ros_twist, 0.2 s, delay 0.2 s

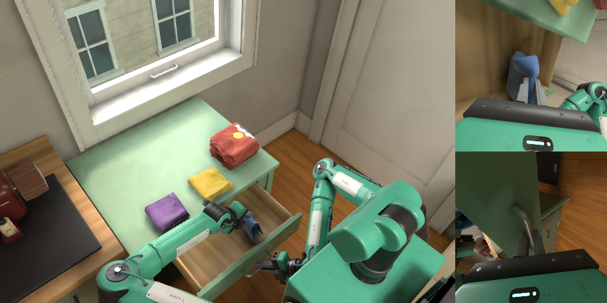R 346 9 672, 74 43 -52, -57 -1 -82, 10. L 491 -39 771, 4 -67 -74, -3 -75 67, 12. Base. Camera -13 468 1912, 52 -43 -74, -64 -77 1

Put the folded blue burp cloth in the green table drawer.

right_twist: {linear: {x: 0.000, y: 0.000, z: 0.000}, angular: {x: 0.00, y: 0.00, z: 0.00}}
right_gripper: {position: 0.000}
left_twist: {linear: {x: 0.002, y: 0.082, z: -0.023}, angular: {x: 0.03, y: 0.02, z: 0.00}}
left_gripper: {position: 0.007}
cmd_vel: {linear: {x: 0.000, y: 0.000}, angular: {z: 0.00}}
